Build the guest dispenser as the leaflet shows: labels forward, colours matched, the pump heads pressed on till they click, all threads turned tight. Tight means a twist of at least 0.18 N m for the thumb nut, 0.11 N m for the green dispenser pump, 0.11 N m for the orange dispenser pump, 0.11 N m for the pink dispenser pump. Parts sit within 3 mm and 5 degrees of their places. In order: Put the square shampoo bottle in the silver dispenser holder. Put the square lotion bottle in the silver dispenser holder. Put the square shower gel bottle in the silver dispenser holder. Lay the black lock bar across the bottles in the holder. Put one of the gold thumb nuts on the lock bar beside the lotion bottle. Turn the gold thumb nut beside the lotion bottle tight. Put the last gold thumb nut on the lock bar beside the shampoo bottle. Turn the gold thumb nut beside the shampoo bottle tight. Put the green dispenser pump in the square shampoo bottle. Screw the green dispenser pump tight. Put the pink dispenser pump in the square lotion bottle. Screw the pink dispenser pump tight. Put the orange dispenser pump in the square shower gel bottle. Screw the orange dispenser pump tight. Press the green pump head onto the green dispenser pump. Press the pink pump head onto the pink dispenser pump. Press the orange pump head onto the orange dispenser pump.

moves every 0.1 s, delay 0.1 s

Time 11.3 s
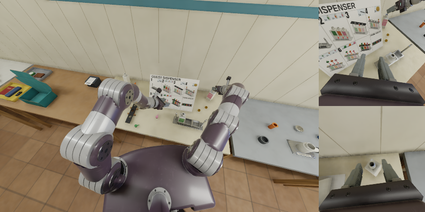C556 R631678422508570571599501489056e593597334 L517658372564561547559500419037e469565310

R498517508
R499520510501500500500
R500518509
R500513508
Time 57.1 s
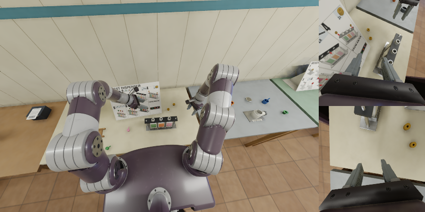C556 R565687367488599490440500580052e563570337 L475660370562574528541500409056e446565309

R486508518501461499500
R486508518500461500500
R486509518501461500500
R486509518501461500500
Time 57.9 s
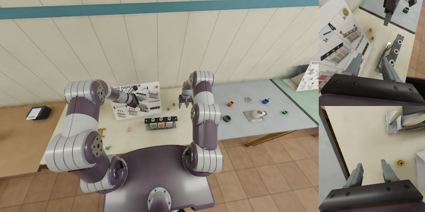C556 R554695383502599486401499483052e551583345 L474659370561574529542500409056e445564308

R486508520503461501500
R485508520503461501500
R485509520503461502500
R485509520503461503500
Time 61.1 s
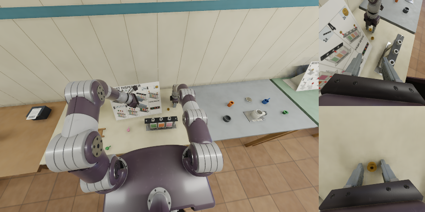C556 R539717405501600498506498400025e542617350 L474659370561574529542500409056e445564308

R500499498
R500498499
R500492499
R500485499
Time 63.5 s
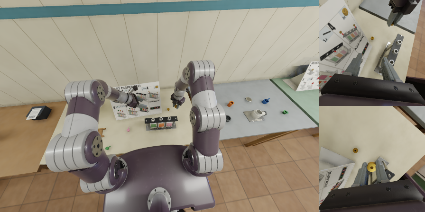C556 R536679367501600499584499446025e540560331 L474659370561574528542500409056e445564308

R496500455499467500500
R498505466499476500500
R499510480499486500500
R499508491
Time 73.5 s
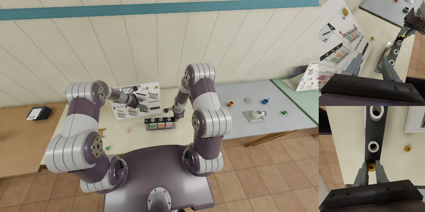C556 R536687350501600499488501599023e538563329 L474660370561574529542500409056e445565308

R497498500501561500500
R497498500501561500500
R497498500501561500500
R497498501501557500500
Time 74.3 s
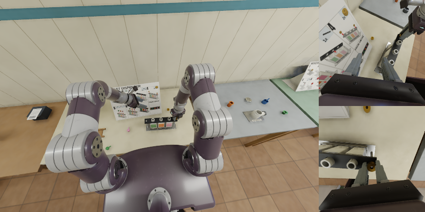C556 R536687350500600498594500535023e538563329 L474660370561574529542500409056e445565309

R498498501501500500513
hold
hold
hold
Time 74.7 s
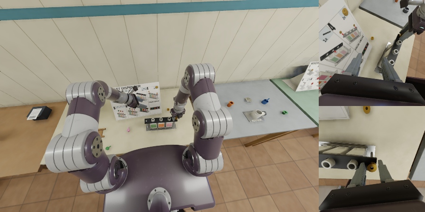C556 R535687350500600499594500535036e538563328 L474660370561574529542500409056e445565308

R500499499500486500500
R501499499500462500500
R500499499500445500500
R500499499500440500500
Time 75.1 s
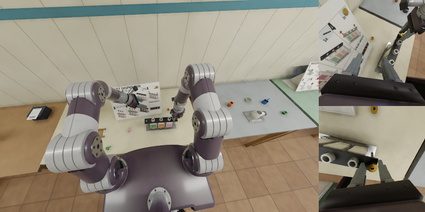C556 R535687350501600499575500566036e538563328 L474660370561574529542500409056e445565308

R500499499500439500500
R500499499500439500500
R500499499500439500500
R500499499500439500500
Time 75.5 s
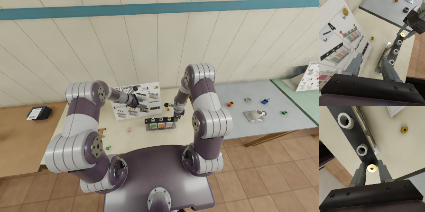C556 R535687350501600499507501600036e538563328 L474660370561574529542500409056e446565308

R500499499499440500500
R500500499499440500500
R500500499500439500500
R500499499500439500500
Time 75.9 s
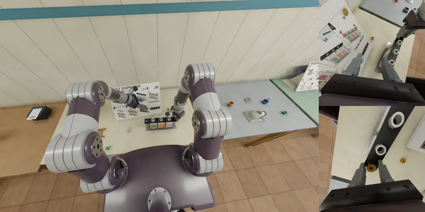C556 R535687350500600499419501559036e538563328 L474660370561574529542500409056e445565308

R500499499500439500500
R500499499500439500500
R501499499500439500500
R501499499500439500500
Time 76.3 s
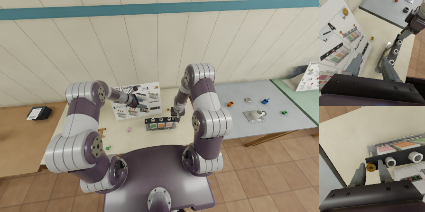C556 R535687350500600499404500474036e539563328 L474660370561574529542500409056e445565308

R500499499500439500500
R500499499500439499500
R500499499500439499500
R500500499500439500500
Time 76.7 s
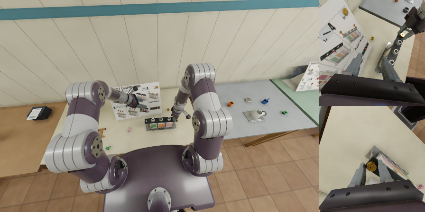C556 R535687350501600499461499408036e538563328 L474660370561574529542500409056e445565308

R500500499500440500500
R500499499500440500500
R500499499500453500464
R500499498500476500500
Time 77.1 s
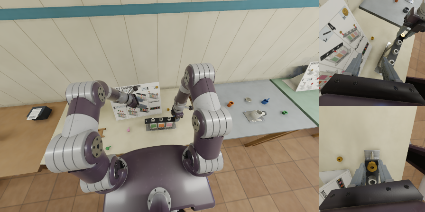C556 R535687350500600499537499407036e538563329 L474660370561574529542500409056e445565308

hold
R500499500
R500499500500514500500
R500499500501537500500
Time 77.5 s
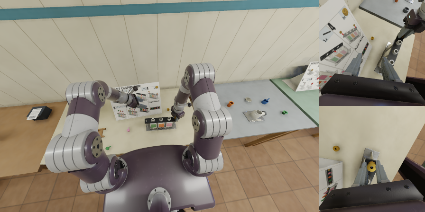C556 R535687350500600499554499416025e539563329 L474660370561574529542500409056e445565308

R500499500501555500500
R500499499500561500500
R500499499500561500500
R500499499500561500500
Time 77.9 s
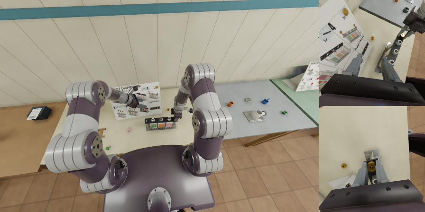C556 R535687350500600499479499402024e538563328 L474660370561574529542500409056e445565308

R500499499500561500500
R500499498500561500500
R500499498501561500500
R499499498501560500500
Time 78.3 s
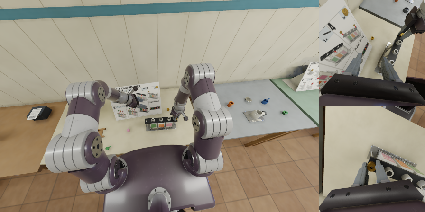C556 R535687350500600499410500456024e538563328 L474660370561574529542500409056e445565308

R499499498500561500500
R499499498500561500500
R499499498500561500500
R498499498500561501500
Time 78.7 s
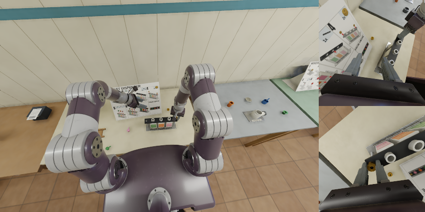C556 R536687350501600499409501542024e538563328 L474660370561574529542500409056e445565308

R498499499501561501500
R498499499501561500500
R498499499501561500500
R498499499501561500500
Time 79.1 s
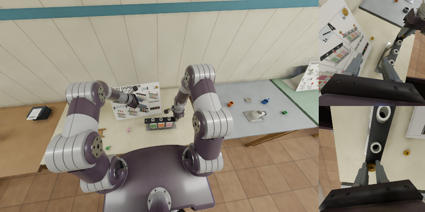C556 R535687350501600499477502597023e538563328 L474660370561574529542500409056e445565308

R498499499501561500500
R498499499501561500500
R498499499501561500500
R498499499501561500500e499499503 Le500501500
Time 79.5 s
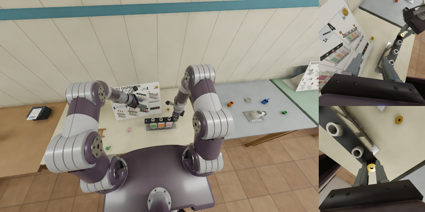C556 R535687350501600498552501585023e538563328 L474660370561574529542500409056e445565308

R498499499501547500500
R498499499501523500500
hold
hold
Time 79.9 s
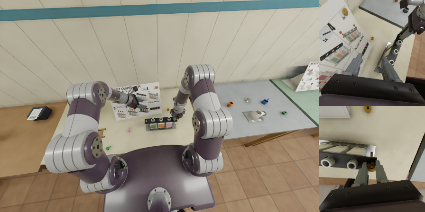C556 R535688350500600498593500536023e538564328 L474661370561574528542500409056e445566308

R499499499501500500513
hold
hold
hold
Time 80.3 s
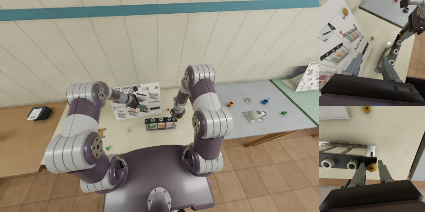C556 R535688350500600499594500535036e539564328 L474661370561574529542500409056e445566308

R500500500500495500500
R500500500500475500500
R500499499500453500500
R500499499500441500500
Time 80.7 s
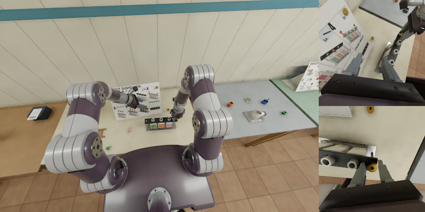C556 R535688350500600499582500557036e538564328 L474661370561574529542500409056e445566308

R500499499500439500500
R500499499500439500500
R500499499500440500500
R500499499500440500500
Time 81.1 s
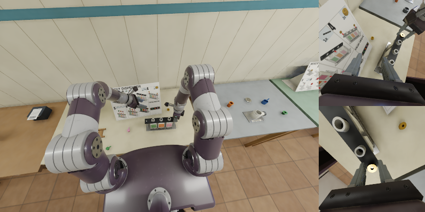C556 R535688350501600499507501600036e538564328 L474661370561574529542500409056e446566308

R500499499500439500500
R500499499500439500500
R500499499499439500500
R500499499499439500500
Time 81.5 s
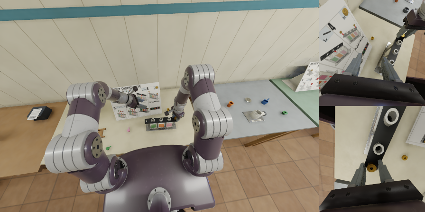C556 R535688350500600499427501568036e538564328 L474661370561574529542500409056e446566308

R500500499500439500500
R500500499500439500500
R500499499500440500500
R500499499500440500500
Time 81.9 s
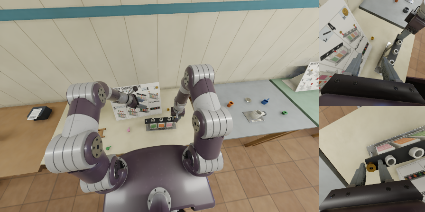C556 R535688350500600499400500496036e538564329 L474661370561574529542500409056e445566308

R501499499500440500500
R500499499500439500500
R500499499500439500500
R500499499500439500500
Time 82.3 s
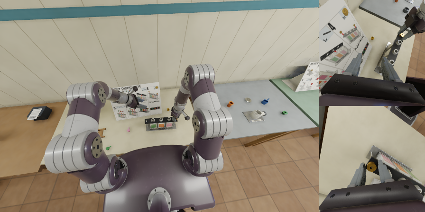C556 R535688350500600499440499420036e539564329 L474661370561574529542500409056e445566308

R500499499500439500500
R500499499500439500500
R500499499501440500500
R500500499501440500500
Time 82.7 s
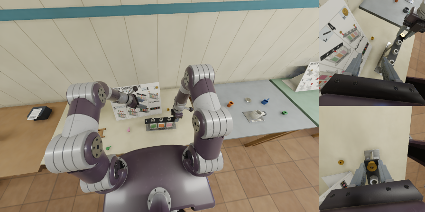C556 R535688350500600498537498407036e539564328 L474661370561574529542500409056e446566308

R500500499500439500500
R500499499500439500500
R500499499500443500500
R500499499500464500500
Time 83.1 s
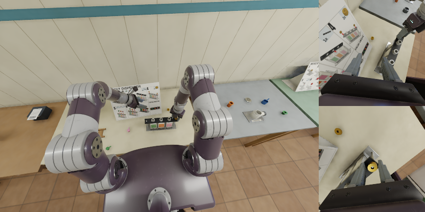C556 R535688350500600499595499470036e538564328 L474661370561574529542500409056e446566308

hold
hold
hold
R501499499500500500464
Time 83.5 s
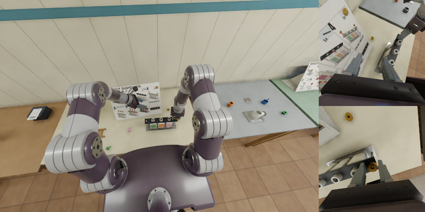C556 R535688350500600499600500491036e538564328 L474661370561574529542500409056e446566308

hold
hold
hold
R499499499501514500500
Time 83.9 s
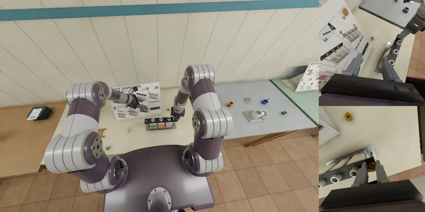C556 R535688350500600498600500491025e539564329 L474661370561574529542500409056e445566308

R499499499501537500500
R499499499500554500500
R499499499500560500500
R499499499500561500500
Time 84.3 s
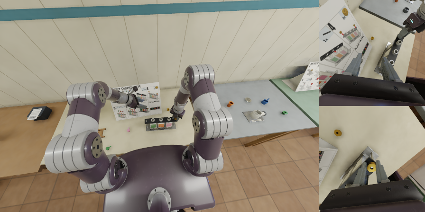C556 R535688350500600499571499430025e538564328 L474661370561574529542500409056e445566308

R499499499500561500500
R499499499500561500500
R499499499500561500500
R499499499501561500500
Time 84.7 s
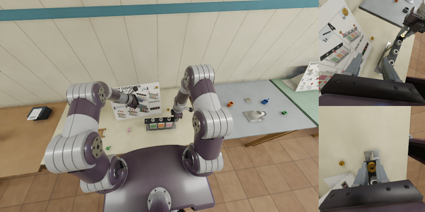C556 R535688350500600499490499401025e538564328 L474661370561574529542500409056e445566308

R499499499501561500500
R499499499500561500500
R499499499500561500500
R499499499501561500500
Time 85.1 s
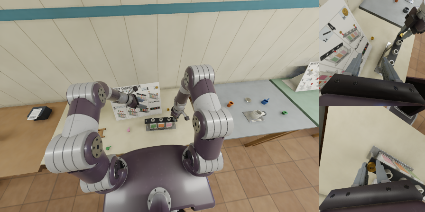C556 R535688350501600499416500446025e538564328 L474661370561574529542500409056e445566308

R499499499501561500500
R499499499500561500500
R499499499500561500500
R499499499501561500500
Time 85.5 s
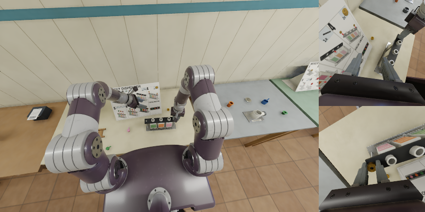C556 R535688350500600499402501521025e538564328 L474661370561574529542500409056e445566308

R499499499501561500500
R500499499500561500500
R500499499500561500500
R500499499501561500500
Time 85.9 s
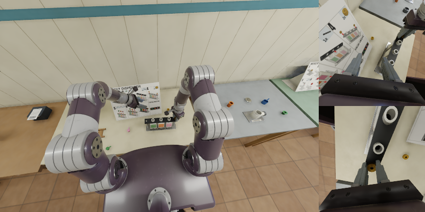C556 R535688350500600499456502590025e539564328 L474661370561574529542500409056e445566308

R500499499501561500500
R500499499501561500500
R500499499501561500500
R500499499501561500500
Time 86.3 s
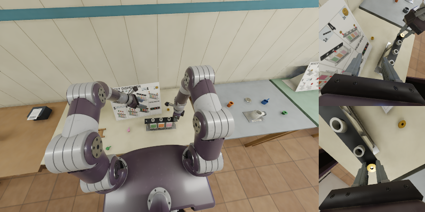C556 R535688350500600498553501585025e539564327 L474661370561574529542500409056e445566308

R500499499501561500500
R500499499501547500500
R500499499500523500500
hold
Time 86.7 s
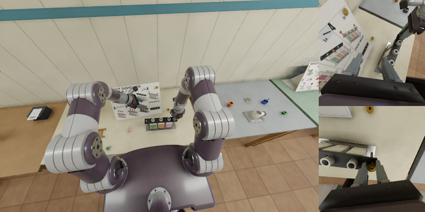C556 R535688350500600499593500537025e539564327 L474661370561574529542500409056e445566308

hold
R500499499500500500511
hold
hold
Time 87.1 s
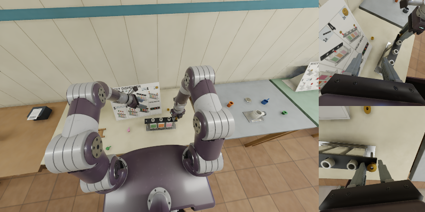C556 R535688350500600499594500535036e539564327 L474661370561574529542500409056e446566308

hold
R500500499500496500500
R500500499500475500500
R500499499500452500500
R500499499500442500500
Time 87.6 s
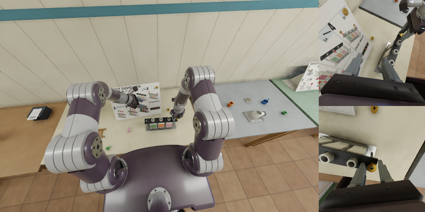C556 R535688350500600499575501566036e539565327 L474661370561574529542500409056e445566308

R500499499500440500500
R500499499500439500500
R500499499500439500500
R500499499500439500500
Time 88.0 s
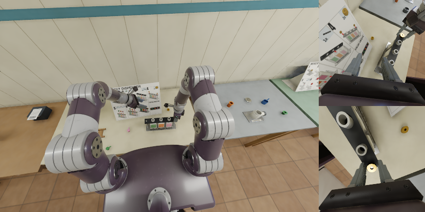C556 R535688350500600499496501600036e539565327 L474661370561574529542500409056e446566308

R500499499500439500500
R500499499500440500500
R500500499500440500500
R500500499500440500500
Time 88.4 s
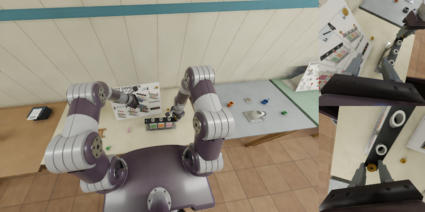C556 R535688350500600499420501560036e539565327 L474661370561574529542500409056e446566308

R500499499500439500500
R500499499500439500500
R500499499500439500500
R500499499500440500500
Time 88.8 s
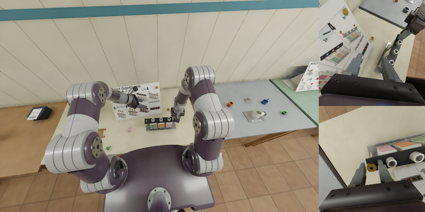C556 R535688350500600499401500485036e539564328 L474661370561574529542500409056e446566308

R500499499500439499500
R500499499500439499500
R500499499500440500500
R500499499500440500500
